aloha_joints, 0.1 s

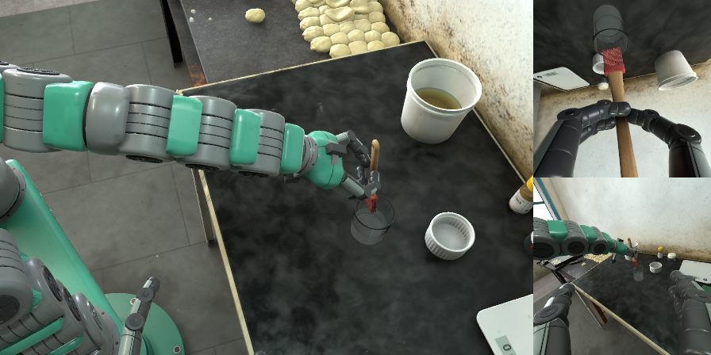R joints 96 -3 26 30 20 30 0, 235 -442 373, 90 32 -29, 29 -95 -14, 126, tips 0 -75 146, 12 74 147, -12 74 147. L joints -19 9 -27 15 19 11 -69, 622 -360 242, 75 -34 -57, 52 83 19, 2, tips 0 12 131, 12 2 127, -12 -14 132. Camera 189 -608 929, 35 42 -84, 78 -62 1
[-0.338, 0.149, -0.463, 0.270, 0.328, 0.184, -1.211, 0.01, 0.000, 0.012, 0.131, 0.012, 0.002, 0.127, -0.012, -0.014, 0.132, 1.679, -0.053, 0.462, 0.515, 0.347, 0.528, -0.006, 1.00, 0.000, -0.075, 0.146, 0.012, 0.074, 0.147, -0.012, 0.074, 0.147]

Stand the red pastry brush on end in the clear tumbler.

[-0.342, 0.150, -0.483, 0.282, 0.329, 0.160, -1.193, 0.00, 0.000, 0.003, 0.125, 0.012, 0.002, 0.127, -0.012, 0.000, 0.124, 1.679, -0.053, 0.462, 0.515, 0.347, 0.528, -0.006, 1.00, 0.000, -0.075, 0.146, 0.012, 0.074, 0.147, -0.012, 0.074, 0.147]
